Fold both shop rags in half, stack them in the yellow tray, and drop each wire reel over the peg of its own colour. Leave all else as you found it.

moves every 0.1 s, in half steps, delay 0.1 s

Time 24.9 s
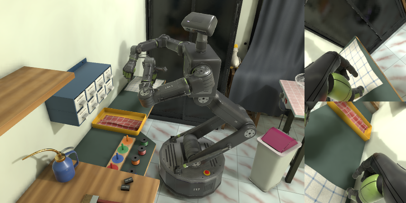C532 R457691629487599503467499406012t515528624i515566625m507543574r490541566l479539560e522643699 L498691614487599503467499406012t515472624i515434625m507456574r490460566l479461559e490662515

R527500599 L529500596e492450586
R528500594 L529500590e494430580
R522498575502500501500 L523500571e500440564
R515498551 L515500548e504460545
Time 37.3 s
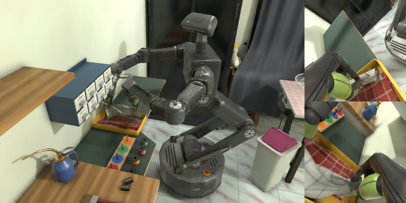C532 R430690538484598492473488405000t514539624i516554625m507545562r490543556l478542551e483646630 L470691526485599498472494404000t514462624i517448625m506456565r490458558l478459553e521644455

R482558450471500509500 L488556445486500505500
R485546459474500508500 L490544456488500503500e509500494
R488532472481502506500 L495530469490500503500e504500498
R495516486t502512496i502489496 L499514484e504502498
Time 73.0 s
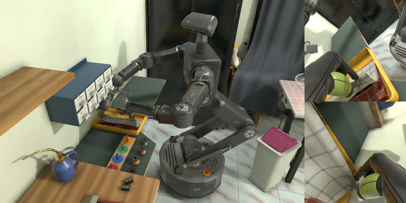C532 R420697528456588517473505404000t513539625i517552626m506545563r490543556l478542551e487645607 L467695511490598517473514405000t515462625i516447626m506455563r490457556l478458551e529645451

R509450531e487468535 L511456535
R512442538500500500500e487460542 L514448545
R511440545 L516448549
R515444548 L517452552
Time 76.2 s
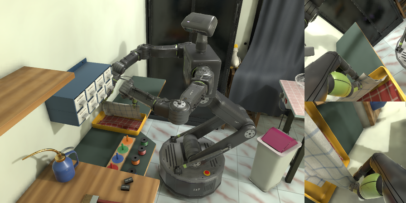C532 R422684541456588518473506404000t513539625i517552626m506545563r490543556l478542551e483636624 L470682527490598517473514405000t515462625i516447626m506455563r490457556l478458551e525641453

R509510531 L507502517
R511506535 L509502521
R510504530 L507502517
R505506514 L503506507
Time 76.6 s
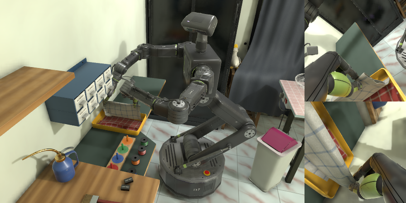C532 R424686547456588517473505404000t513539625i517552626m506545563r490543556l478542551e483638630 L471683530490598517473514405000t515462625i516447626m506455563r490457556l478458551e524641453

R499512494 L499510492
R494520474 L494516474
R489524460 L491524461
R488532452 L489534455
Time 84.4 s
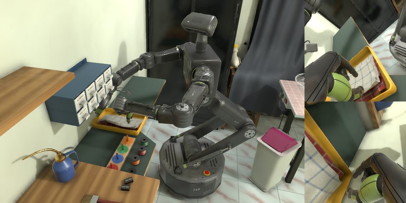C532 R418694525456588517473505404012t515528624i515566625m506544574r490540566l479539560e488643601 L465692506490598517473514405012t515472624i515434626m506456574r490460566l478461560e529644451

R506494509498500499500t500484500i500516500 L504494498500492500500t500517500i500484500
R510492517498500496500 L507490493497484500500
R514490525499500494500 L511488491497474500500
R516488529497500493500 L514486488497468500500
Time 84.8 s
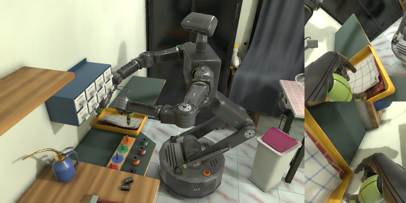C532 R419693528458589517473505404034t514514625i515581625m506544574r490540566l479539560e487643604 L465691505489598515482513403034t515487624i515419626m506456574r490460566l478461560e531644450

R515486531497500493500 L516488485496466499500
R516486532496500492500 L516490485496466499500
R518488530496500492500 L516494485497466500500
R516488529497502493500 L516494485497466500500
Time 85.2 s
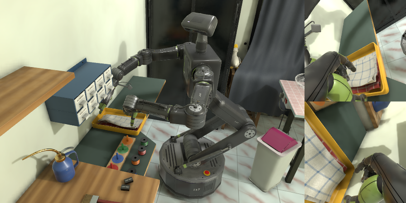C532 R422691534462591514473504404036t514512624i515582625m506544574r490540566l479539560e484642614 L468689501486599509507510401037t515489624i515418626m506456574r490460566l478461560e541642446

R516488529497500493500 L516496485497466498500
R516486532496500492500 L515498483496466499500
R516488532496500492500 L515500483497466500500
R515488531497500493500 L516500485497464500500
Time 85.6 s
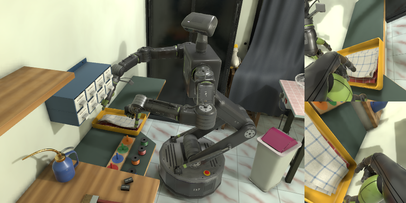C532 R426688540467594512473503404036t514512624i515582625m506544574r490540566l479539560e483641622 L471689497485599503533507406037t515489624i515418626m506456574r490460566l478461560e551640443

R516488529497500493500 L516500485496464499500
R516486529497500493500 L515500483496466499500
R515488531496500492500 L515500483496466499500
R516488532496500492500e499492532 L515500483496466499500
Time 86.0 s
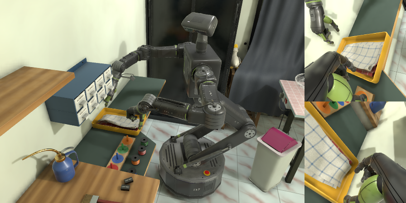C532 R429686546472595510474502404036t514512624i515582625m506544574r490540566l479539560e483641630 L474689492486599496557505418037t515489624i515418626m506456574r490460566l478461560e560639442

R516488532497500493500 L515500483497466500500
R515486531497500493500 L515500483497466500500
R516488529497500490500 L515500483496466499500
R516490529497500490500 L515500483497464498500
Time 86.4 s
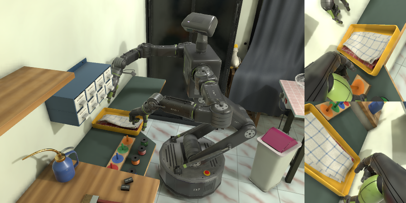C532 R433684552477597508474502404036t515512624i515582625m506544574r490540566l479539560e483640638 L477690488488599490576503435037t515489624i515418626m506456574r490460566l478461560e566638442

R515488531497502493500 L513500482497464498500
R516488532497500493500 L515502483496466499500
R516488532497500493500 L519508477496470499500
R516490529497500493500 L523518472497476500500e532500501
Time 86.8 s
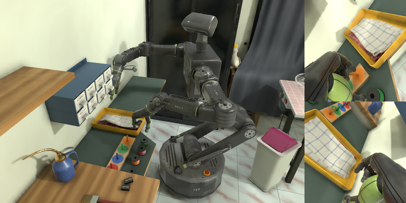C532 R436682558483598506473501404036t515512624i515582625m506544574r490540566l479539560e484640645 L481691483492599485590500457037t515489624i515418626m506456574r490460566l478461560e570637442

R514490522496500495500 L519528477500486500500e524504500
R508492516498500496500 L512534487500496500500
R504494508 L505522494
R502498504 L503508500
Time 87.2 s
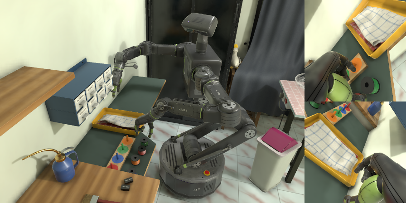C532 R438681562486599504473500404036t515512624i515582625m506544574r490540566l479539560e485640650 L484697479494598484594500465037t515489624i515418626m506456574r490460566l478461560e575637442

hold
hold
L506512502t500494500i500505500
L510528500
L508536499t500495500i500505500
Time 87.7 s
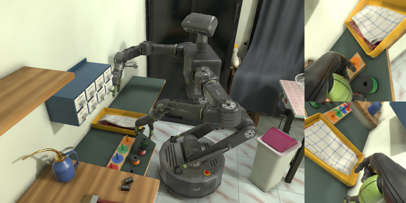C532 R439681563486599504473500404036t515512624i515582625m506544574r490540566l479539560e485640650 L484699479494598484594500465035t515488624i515419626m506456574r490460566l478461560e575637442

L504534501t500496500i500506500
L502522501t500496500
L502510501i500506500
L502502501t500496500i500501500
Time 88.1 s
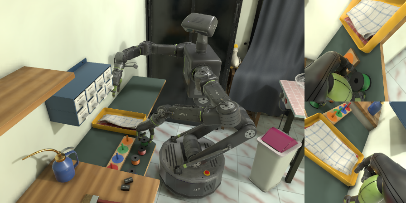C532 R438681562486599504473500404036t515512624i515582625m506544574r490540566l479539560e485640650 L485706478494598484594500465026t515481624i515426626m506456574r490460566l478461560e575637442

Lt500496500i500499500
Lt501497500i501506499
Lt501493499i501512498m500500498r500500498l501499498
Lt501488497i502517496m500500497r500500497
L500496503t501487497m500500497l501500497
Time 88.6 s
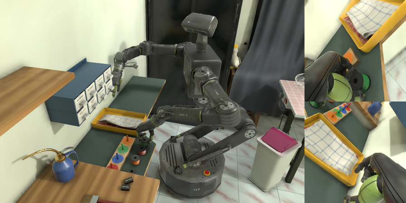C532 R439681563486599504473500404036t515512624i515582625m506544574r490540566l479539560e485640650 L485707478494598483594500465022t515479625i515428626m506456574r490460565l479461559e575637442

L503478502t501485497i502516497m500500497r500500497l501500497
L502454501i501515497m500500497r500500497
L500430500m500500497r500500497l500500498
L496420499m500500497r500500497l500500498
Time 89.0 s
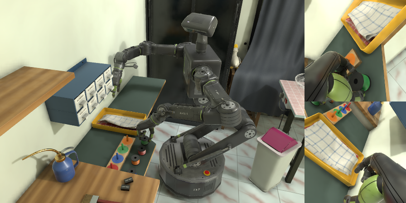C532 R438681562486599504473500404036t515512624i515582625m506544574r490540566l479539560e485640650 L485702478494598484594500465022t515480624i515430626m506456569r491460561l479460556e576637442

L475432490
L450456476m500500497r499499498l500499498
L430480467
L423496464
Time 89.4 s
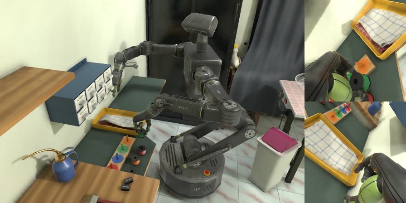C532 R439681563486599504473500404036t515512624i515582625m506544574r490540566l479539560e485640650 L480689475494598484594500465022t515480624i514430625m506456566r490460558l479460553e573637442

L421502462m500499498r500499499l500499499
L425502463
L446506473
L467512484r500499499l500499499e472500502
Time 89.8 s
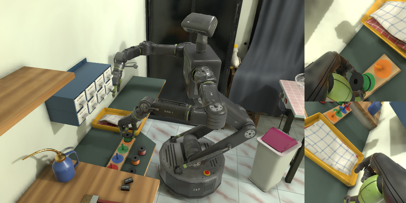C532 R438681562486599504473501404036t515512624i515582625m506544574r490540566l479539560e485640650 L463689467495599484594500465022t515480624i514430625m506455563r490459557l478459552e559639442

L485508494e484498501
Le493498500
hold
hold
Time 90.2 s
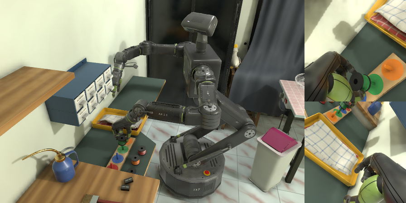C532 R438681563486599504473500404036t515512624i515582625m506544574r490540566l479539560e485640650 L458691465494599484594500465022t515480624i514430625m506455563r490458556l478458551e555640442

L502500501
L500504503
L500512503
L500518503
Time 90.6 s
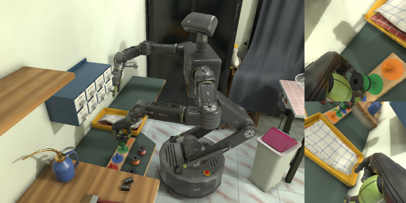C532 R438681563486599504473500404036t515512624i515582625m506544574r490540566l479539560e485640650 L458692465494599484594500465022t515480624i514430625m506455563r490458556l478458551e555640442

L503524502
L503528502
L502528501
L500526503t500485497r500499500
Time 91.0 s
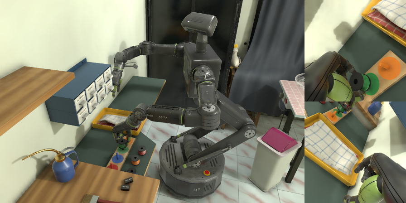C532 R438681563486599504473500404036t515512624i515582625m506544574r490540566l479539560e485640650 L458698465494599484594500465022t515480624i514430625m506455563r490458556l478458551e555640443

L500520503
L502514501
L502506501
hold
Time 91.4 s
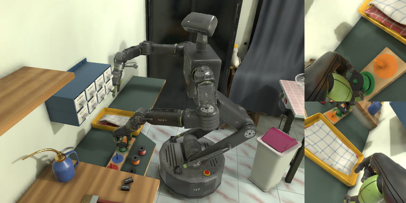C532 R438681562486599504473500404036t515512624i515582625m506544574r490540566l479539560e485640650 L458703465494598484594500465022t515480624i514430625m506455563r490457556l478458551e554641443

hold
Lt500488498i502511498
L502494501t500496499i501504499
L502492501t500501500i500499500
L502488501t500503500i499497500
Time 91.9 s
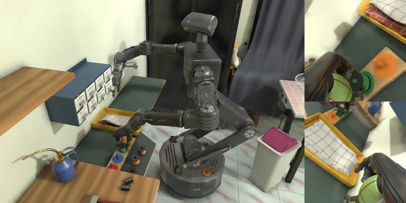C532 R438681563486599504473500404036t515512624i515582625m506544574r490540566l479539560e485640650 L458703465494598484594500465023t515480624i515429626m506455563r490457556l478458551e554641443

L503474502t500505500i500495500
L506458502t500511500i500488500m500501505r500502503l501502502
L526448499t501507500i501491500m500502507r500503504l500501503
L550448496t501503500m500501507r500502506l500501504
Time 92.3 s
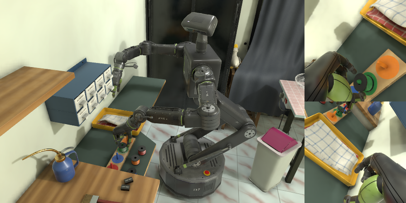C532 R438681562486599504473500404036t515512624i515582625m506544574r490540566l479539560e485640650 L458698465494598484594500465032t515486624i514422626m507456564r490458557l478458551e555640442

L569466493t500499500m500500506l500501503
L581488494i500501500l501502504
L584506494r500500502l501501504e579492503
L576518494m500500501r500500502l501501503e571494507
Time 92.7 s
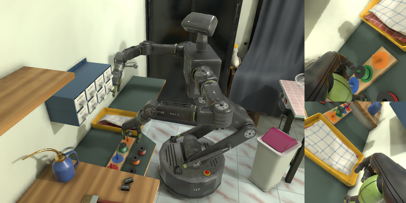C532 R439681563486599504473500404036t515512624i515582625m506544574r490540566l479539560e485640650 L472691463493598484594500465037t515489624i515417626m506457573r490460563l478460556e569637442

L550526496r500500502l500500502e545498506
L520528500r500500502
L504520501
L502506501
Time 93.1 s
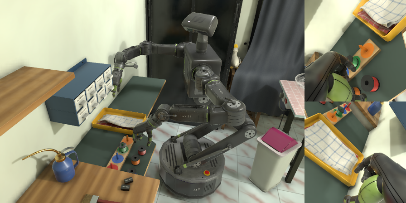C532 R439680563486599504473500404036t515512624i515582625m506544574r490540566l479539560e485640650 L483696462494598484594500465036t515489624i515418626m506457574r490460565l479461560e580636443

hold
hold
L502514501t500495500i500504500
L502530501
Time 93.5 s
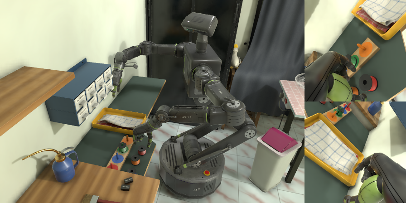C532 R439681563486599504473500404036t515512624i515582625m506544574r490540566l479539560e485640650 L483698462494598484594500465036t515488624i515418626m506457574r490460566l479461560e580636443

L502536501i500505500
L502532504t500496500i500505500
L502522504t500496500i500506500
L500510503t500496500i500506500
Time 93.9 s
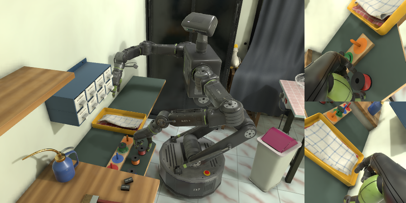C532 R438681562486599504473500404036t515512624i515582625m506544574r490540566l479539560e485640650 L483706462494598484594500465027t515483624i515425626m506457574r490460566l479461560e578636443

L502502501t500496500i500502500
Lt500496500
L502498501i501507499l500500499
Lt501492498i502513497m500500498r500500497l500500498
Lt501487497i502517496m500500497l501500497
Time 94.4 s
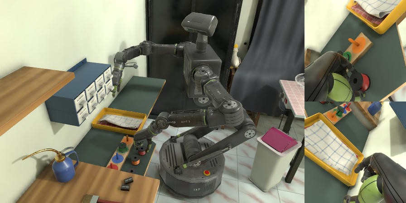C532 R439681563486599504473500404036t515512624i515582625m506544574r490540566l479539560e485640650 L483707462494598484594500465022t515480625i515428626m507457574r490460566l478461559e578636443

L502494501t501486497m500500497r500500497
L502478501m500500497r500500497l501499497
L502458501m500500497r500500497
L502436501m500500497r500500497l500500498
